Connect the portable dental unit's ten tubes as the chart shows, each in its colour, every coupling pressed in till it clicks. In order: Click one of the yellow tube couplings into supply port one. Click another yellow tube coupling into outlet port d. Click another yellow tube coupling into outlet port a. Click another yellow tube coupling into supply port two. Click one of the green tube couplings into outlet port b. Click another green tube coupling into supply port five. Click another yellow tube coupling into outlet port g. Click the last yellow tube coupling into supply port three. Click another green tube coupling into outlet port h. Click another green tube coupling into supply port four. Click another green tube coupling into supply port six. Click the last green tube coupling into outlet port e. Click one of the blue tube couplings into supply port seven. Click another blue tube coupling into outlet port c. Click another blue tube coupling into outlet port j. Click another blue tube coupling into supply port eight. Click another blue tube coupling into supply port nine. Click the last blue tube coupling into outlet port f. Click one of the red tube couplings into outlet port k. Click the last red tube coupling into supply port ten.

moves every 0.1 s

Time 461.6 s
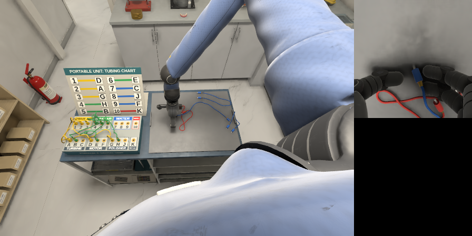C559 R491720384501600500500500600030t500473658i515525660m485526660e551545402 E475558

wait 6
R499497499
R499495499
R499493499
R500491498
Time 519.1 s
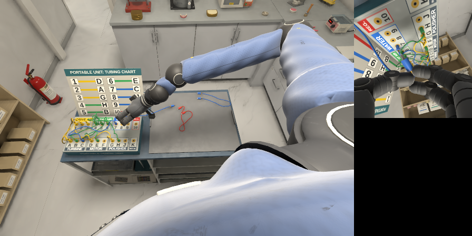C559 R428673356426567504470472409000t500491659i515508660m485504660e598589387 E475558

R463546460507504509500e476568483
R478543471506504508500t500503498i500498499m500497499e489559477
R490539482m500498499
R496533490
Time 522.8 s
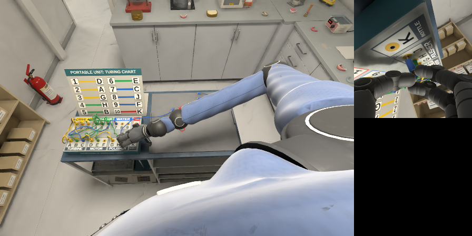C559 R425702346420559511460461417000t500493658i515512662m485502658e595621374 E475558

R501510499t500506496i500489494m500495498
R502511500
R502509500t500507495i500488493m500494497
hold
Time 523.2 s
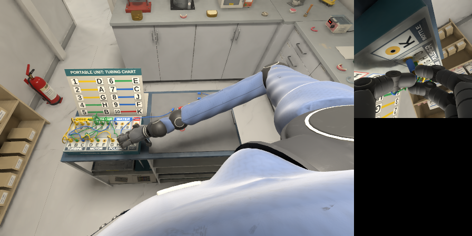C559 R425703346420559511460461417000t500493657i515512661m485502658e595622374 E475558

hold
R501506501t500508495i500486493m500493497
R501506502
R501506502
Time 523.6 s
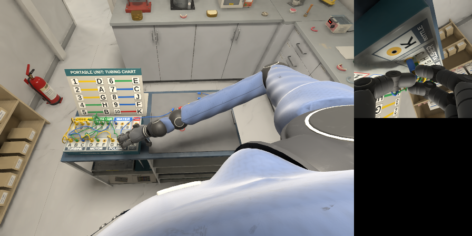C559 R425704347420559511460461417000t500493657i515512662m485502658e595622374 E475558

R501505501t500509494m500493496
R501505500
R501506500
hold
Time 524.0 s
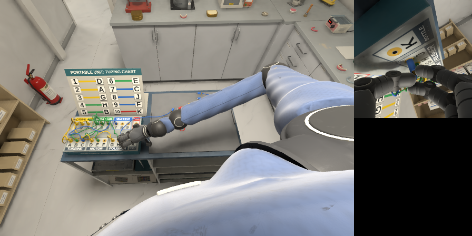C559 R424704347420559511460461417000t500493657i515513662m485502658e594622374 E475558

hold
R502503500t500507495i500488494m500495497
R502500500t500497498i500496496m500505500
R501499500t500486502i500506498m500515501e502496502
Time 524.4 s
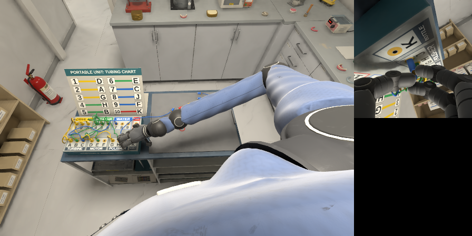C559 R425704347420560511460461417000t500492657i515513661m485503657e595622373 E475558

R501498500t500483502i500510499m500519502e502496502
R502496499t500485502i500511499m500521503e504496501
R503494497t500493500m500517502e505496500
R507489497i500503500m500506501e509492501
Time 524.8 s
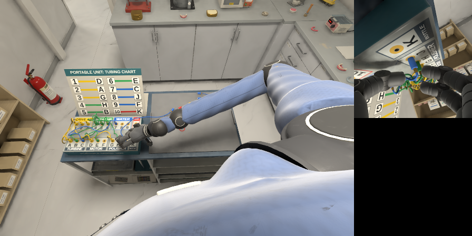C559 R426702347421560511460462417026t500476659i515524660m485525660e595620374 E475558

R510484497i500500501m500499500
R512481497i500499500
R511482497i500499500
R506489498
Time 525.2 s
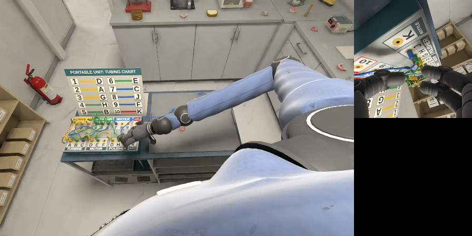C559 R431695346421560511460462417025t500476658i515523660m485523660e601616374 E475558

R501496498
hold
hold
hold
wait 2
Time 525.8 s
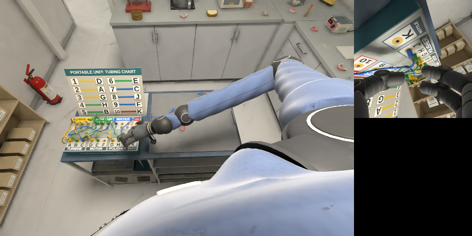C559 R431695346421560511460462417025t500476658i515523660m485523660e602615374 E475558

R500500499
hold
hold
hold
R509493502502499498500
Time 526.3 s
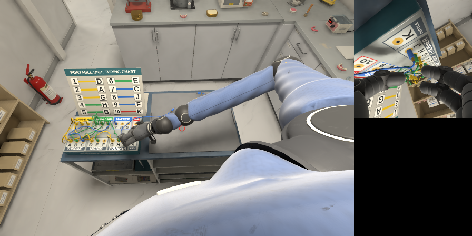C559 R431695346421560511460462417025t500476658i515523660m485523660e602615374 E475558

R519488507504496496500
R526486512509491491500e514463512
R529488517513486485500
R531491522515482482500
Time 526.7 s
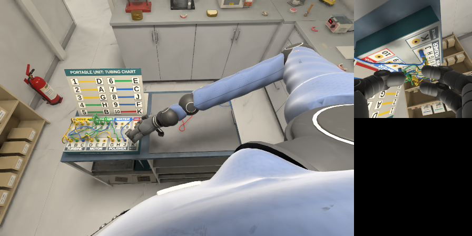C559 R442690352427568510467478408025t500476658i515523660m485523660e607602378 E475558

R535495524516480480500
R535498526515479479500
R534501528513477479500e489458519
R532506530511476479500e484462519
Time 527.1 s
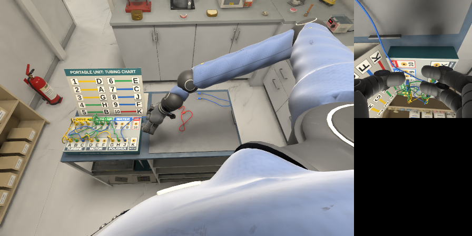C559 R458690363446584508496507400025t500476658i515523660m485523660e606584385 E475558

R529509532510475479500e479470517
R526513533509474479500e473476517
R523516534508474480500e468480517
R521519534506474480500e464484517
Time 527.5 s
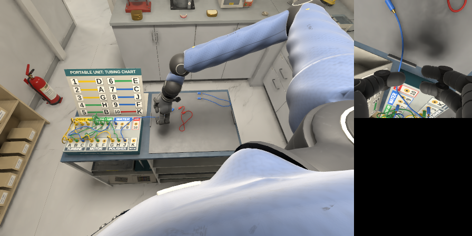C559 R471697378469595504537516409025t500476658i515523660m485523660e597574391 E475558

R519520533504473480500e459486517
R517522530502474482500
R514523525501477484500
R509522517501483488500
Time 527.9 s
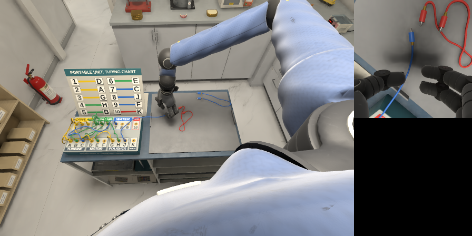C559 R480707391493600500572505430025t500476658i515523660m485523660e581570397 E475558

R505520509501489492500
R502512503500495495500
R500502500
hold
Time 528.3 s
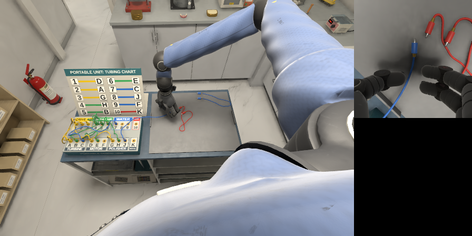C559 R482713394501600500578499438025t500476658i515523660m485523660e574572398 E475558

hold
R499499499
hold
R498499499
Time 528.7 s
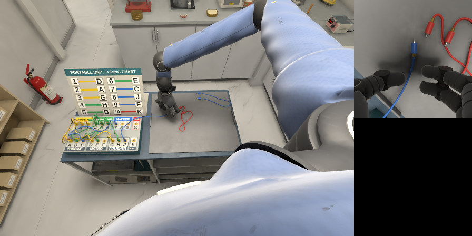C559 R482713394501600500578499438025t500476658i515523660m485523660e574572398 E475558

hold
hold
hold
R503504504500499500500
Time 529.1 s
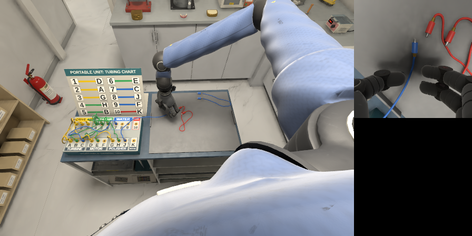C559 R481713395501600500579499438025t500476658i515523660m485523660e574572398 E475558

R507510508500498500500
R509514510500498500500
R509515509501498500500
R506514505
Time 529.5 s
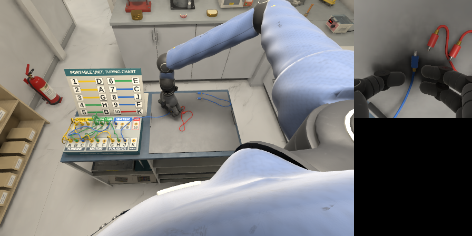C559 R485720399501600500580499440025t500476658i515523660m485523660e575574397 E475558

R502511501
R499506499
R499503498
hold
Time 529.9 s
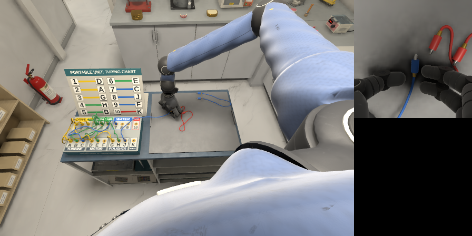C559 R486723400501600501580499440025t500476658i515523660m485523660e575577397 E475558

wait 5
R500498498
hold
hold
hold
Rt500504500i500495500m500495500
hold
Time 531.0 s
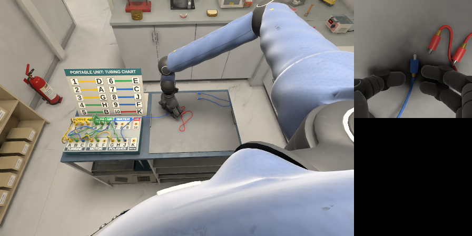C559 R486723399501600501580499440023t500476658i515522660m485522660e575577397 E475558

Rt500504500i500495500m500495500
Rt500503500i500495500m500495500
Rt500503500i500495500m500495500
Rt500503500i500495500m500495500
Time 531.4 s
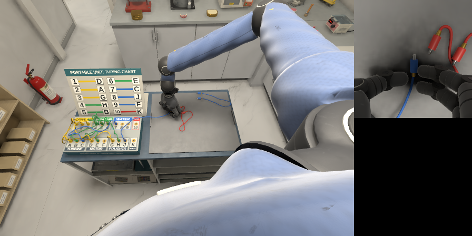C559 R486723399501600501580499440012t500481659i515516660m485515660e575577397 E475558

Rt500504500i500495500m500495500
Rt500504500i500501500m500495500
Rt500504500i500501500m500495500
Rt500504500i500502500m500495500
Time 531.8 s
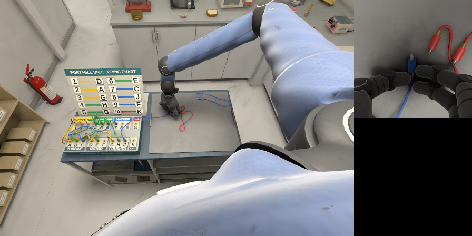C559 R486723399501600501580499440004t500485659i515514660m485510660e575577397 E475558

Rt500504500
Rt500505500m500495500
Rt500500499i500499499m500499499
Rt500503498i500496499m500496498
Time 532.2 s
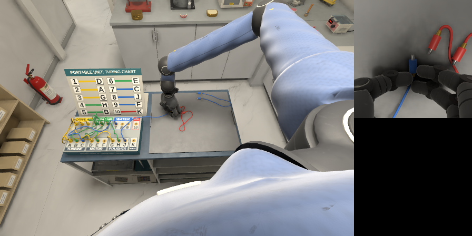C559 R486723399501600501580499440000t500488660i515515660m485507661e575577397 E475558

Re499497501
R499496499t500504498i500496499
R499492499m500496498
R500490499m500497498
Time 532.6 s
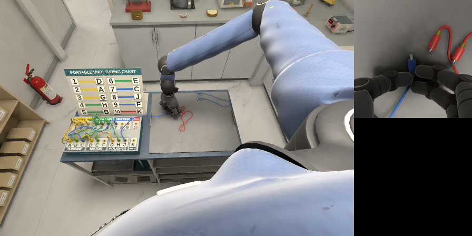C559 R486722399501600501580499440000t500488659i515512660m485506660e575575397 E475558

R500486499
R499482499m500497498
R499481498t500504497i500497498m500496498
R499483498
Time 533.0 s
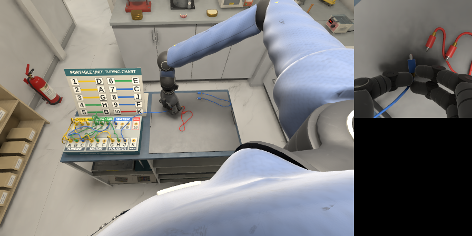C559 R485715399501600501580500441000t500489659i515512660m485506660e576571398 E475558

R500488500t500505497i500496498
hold
hold
R499499498t500505497m500495497
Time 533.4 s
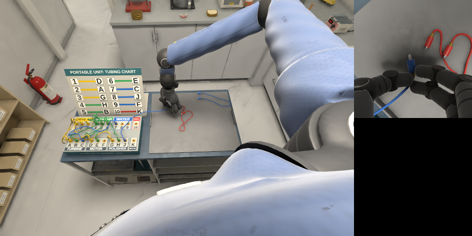C559 R486713399501600501580499440000t500489658i515512659m485506660e577570398 E475558

Ri500496498
Rt500506497
hold
R499497498i500495498
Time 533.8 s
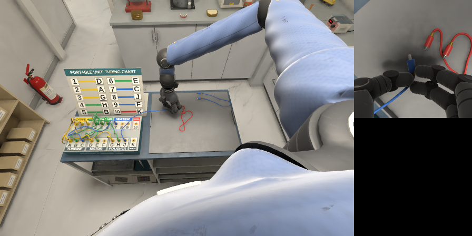C559 R485713399501600501580499440000t500489658i515512660m485505660e577570398 E475558

R497487496500500501500t500506496m500495497
R493475493499501502500m500494497
R488464488499504503500t500507496i500494497
R482457482498507504500e507481501
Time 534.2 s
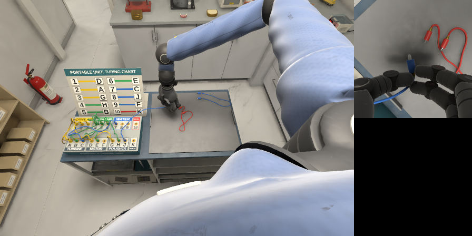C559 R482703396498600500579501438000t500489658i515512660m485505660e580566398 E475558

R476453477497508506500t500508495i500493496m500493496
R472452474497508506500t500509494i500492496m500492496
R470453471497508506500t500511493i500491495m500491495
R468454471497509507500
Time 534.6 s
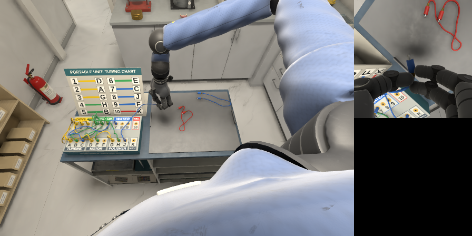C559 R469680384487599497569507428000t500490658i515511660m485505660e581557398 E475558

R467455471496509507500i500491495e497488501
R466455471496508506500e492484503
R462457473495508506500
R458461476495508507500
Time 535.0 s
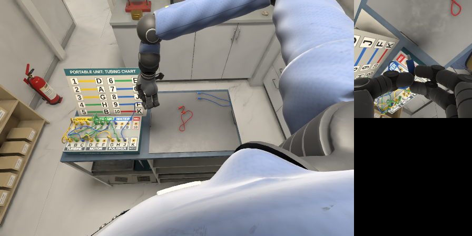C559 R456663373478597494559508420000t500490658i515511660m485505660e576552400 E475558

R452464481495508507500
R449470484495508506500e472495505
R445475488495508506500e468497505
R443478491495508507500e469501504
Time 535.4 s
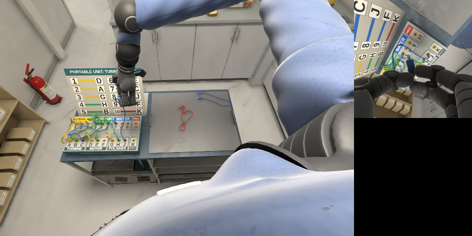C559 R433649366468594491548507412000t500490658i515511660m485505660e562549402 E475558

R442479493495508507500e469505503
R442479494495508507500e468506502
R442480493495508507500
R442480494495508507500
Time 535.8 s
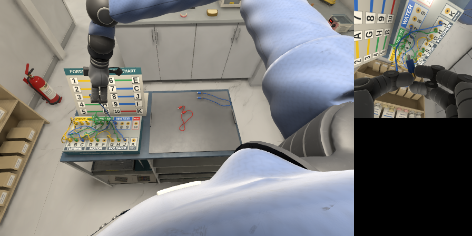C559 R407640364458590488536504407000t500490658i515511660m485505660e546549403 E475558

R442484494494507507500
R444488495494507507500
R464510499495508507500e489524498
R489536503494508507500
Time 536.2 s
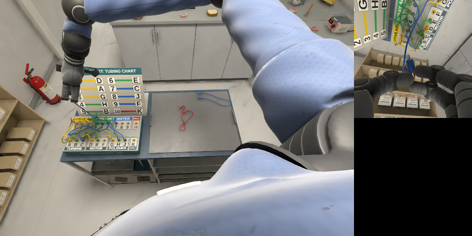C559 R385638362449585485525497403000t500490658i515511660m485505660e534556402 E475558

R514549506494507507500
R531552508494507507500
R538551508493508507500e558549491
R538552507493507506500e558545488
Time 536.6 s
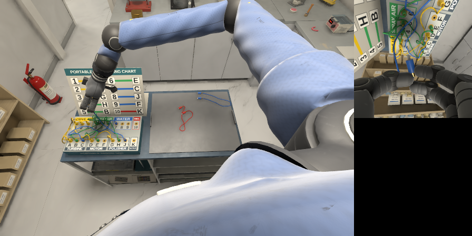C559 R394660366440578482515489402000t500490658i515511660m485505660e552577399 E475558

R535554506493507506500e554545484
R531555505493507506500e549543482
R526553505493506506500e541539481
R521551504493505505500e530535482
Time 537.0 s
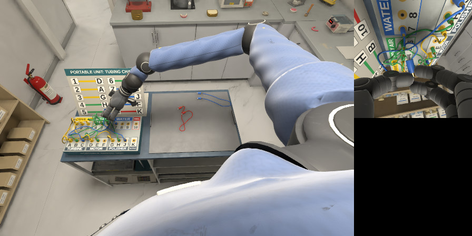C559 R407684369432571480507479403000t500490658i515511660m485505660e571595393 E475558

R513543502495504504500e518529485
R505533500497503503500e509523489
R502519499t500510494i500492496
Rt500508496i500494497m500494497
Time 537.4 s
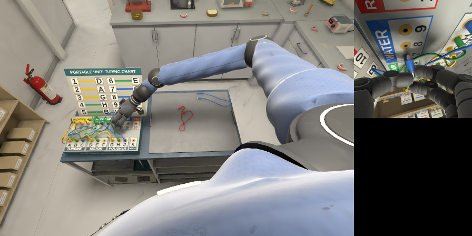C559 R411698370429567479504473404000t500490658i515511660m485505660e575604388 E475558

R500499499
hold
Rt500508495m500493496
R499503499
R499507498
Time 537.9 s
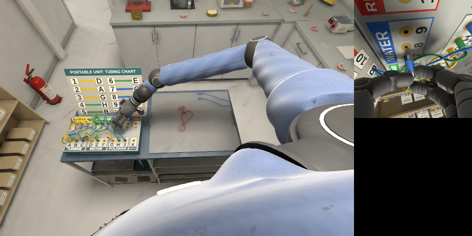C559 R411699370428567479503473404000t500490659i515511660m485505660e576605388 E475558

R499508498
R500507499
R500506499
R500506498
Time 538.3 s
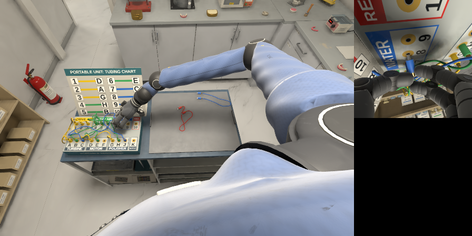C559 R411703370428567479503473404000t500490659i515511660m485505660e575607387 E475558

R500504498
R502503499t500509494i500493496m500492496
R504502499t500510493i500492495m500491495
R507501500t500511493i500491495m500490495
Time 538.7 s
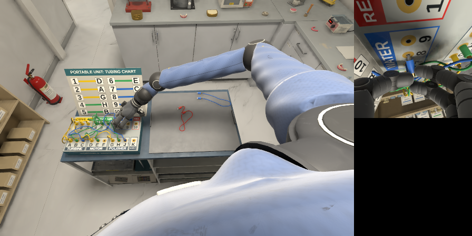C559 R411703370428566479504474404000t500490659i515511660m485505660e575607387 E475558

R509500500t500512492m500490494
R511499500
R512499501i500490494
R512501501
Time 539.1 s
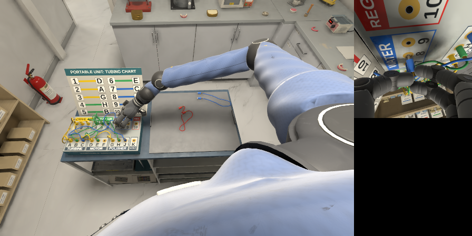C559 R414702371428566479504474404000t500490659i515511661m485505660e579606387 E475558

R509502500
hold
hold
hold
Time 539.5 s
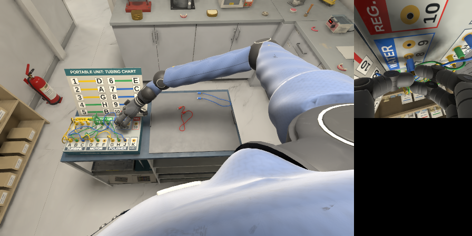C559 R415701371428566479504473404000t500490658i515512661m485505660e580606387 E475558

R505506500
R506508500
R505509500
R503509499
